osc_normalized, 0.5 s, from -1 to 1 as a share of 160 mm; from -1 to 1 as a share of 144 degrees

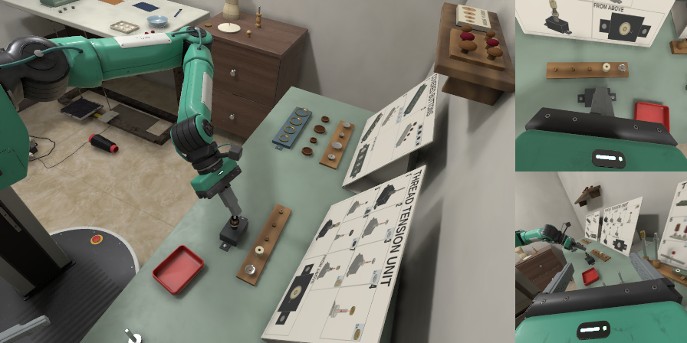R 551 -38 207, 30 95 -7, 94 -30 -17, 110. L 529 379 107, 62 0 -79, 0 -100 0, 0. Camera 795 40 695, -37 59 -72, 79 60 8

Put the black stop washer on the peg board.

[0.000, -0.003, 0.000, 0.000, 0.000, 0.000, -1.00, -0.005, 0.002, -0.041, 0.000, 0.000, 0.000, 1.00]
